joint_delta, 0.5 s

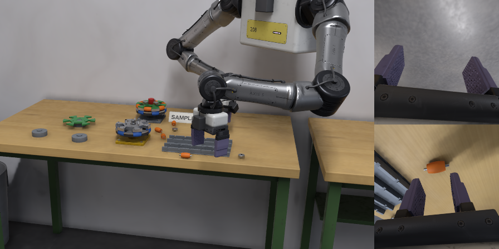R joints 21 55 -104 136 9 -79 -18, 91 -213 74, 1 0 -100, -92 -40 0, 42. L joints 44 37 -46 85 54 -98 32, 563 290 210, 0 0 -100, 0 100 0, 94. Torso joints 530. Base. Camera 1281 1199 645, -55 -78 -31, -82 57 2

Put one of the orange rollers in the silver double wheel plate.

R496492501472499520497500
